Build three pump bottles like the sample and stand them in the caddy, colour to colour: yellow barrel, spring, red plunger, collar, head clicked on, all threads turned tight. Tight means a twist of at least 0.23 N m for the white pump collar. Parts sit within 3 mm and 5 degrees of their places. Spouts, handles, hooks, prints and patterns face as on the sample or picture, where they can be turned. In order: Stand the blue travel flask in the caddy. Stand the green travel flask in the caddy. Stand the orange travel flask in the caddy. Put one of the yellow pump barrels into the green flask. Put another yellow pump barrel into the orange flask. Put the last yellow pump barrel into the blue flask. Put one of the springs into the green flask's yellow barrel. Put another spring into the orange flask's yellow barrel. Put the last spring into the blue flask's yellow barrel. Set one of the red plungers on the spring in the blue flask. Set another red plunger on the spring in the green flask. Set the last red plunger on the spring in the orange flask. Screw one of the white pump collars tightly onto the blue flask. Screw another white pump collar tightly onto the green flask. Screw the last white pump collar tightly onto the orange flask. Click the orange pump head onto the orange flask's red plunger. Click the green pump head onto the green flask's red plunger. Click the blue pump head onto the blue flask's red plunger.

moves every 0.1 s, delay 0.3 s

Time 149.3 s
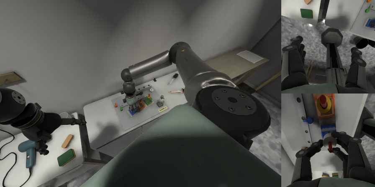C553 R482671349500600500549500413029t500481643i523517645m500527647r477505641e546565359 L424605278501600500578499563126t500576645i523426647m500426647r477426647e378512223 E461553

R505505499500516499500
R504505498500515500500
R501499499500499500500t500526488i500489496m500470489
hold
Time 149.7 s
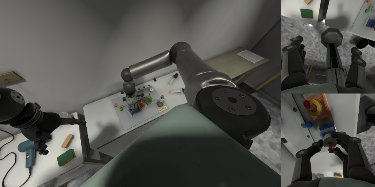C553 R482671349500600500526500404029t500481643i523515645m500527647r477505641e547565358 L424604278501600500578499563126t500576645i523426647m500426647r477426647e378511223 E461553

R500500500
hold
hold
Rt500524489
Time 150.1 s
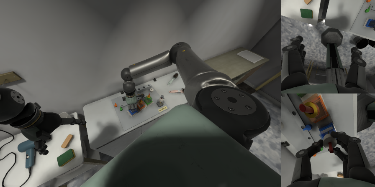C553 R482671349500600499525499403029t500481643i523515645m500527647r477505641e547565358 L424604278501600500578499563126t500576645i523426647m500426647r477426647e378511223 E461553

Rt500519493i500493498m500474491r500503501
R501502499501501500500t500517494i500494498r500504502
R502505499501503500500t500519493i500493498r500503501
R503506499500505500500t500523490i500492497m500473490r500499499
R503506499500507500500t500526488i500491497m500472490
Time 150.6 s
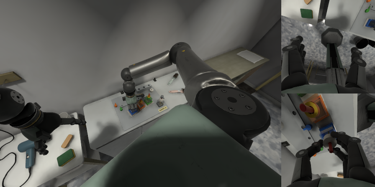C553 R482671349500600500523500403029t500480644i523515645m500527647r477507642e547565358 L424604278501600500578499563126t500576645i523426647m500426647r477426647e378511223 E461553

R503507499500506500500t500528487i500490497m500471490r500497499
Ri500491497m500471489
R503506498t500527487m500470489
hold
